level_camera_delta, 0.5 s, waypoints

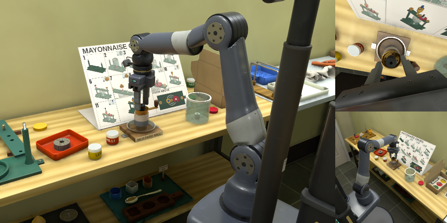R -70 508 1169, 0 100 0, 44 0 90, 50. Camera 625, 2 42 91, 100 -5 0

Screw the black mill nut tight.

R507456494505500505500
